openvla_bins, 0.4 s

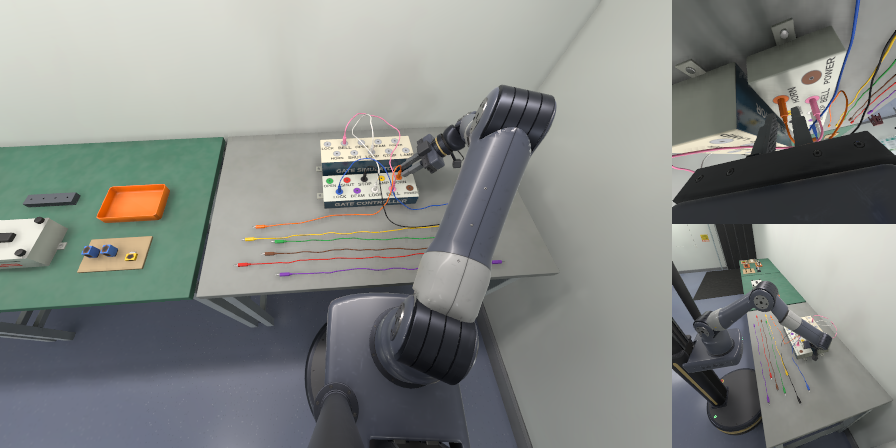R 231 -182 858, -66 39 64, 4 87 -49, 23. Base. Camera 740, 0 -49 -87

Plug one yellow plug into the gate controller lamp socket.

143 121 81 130 158 111 52 128 128 128
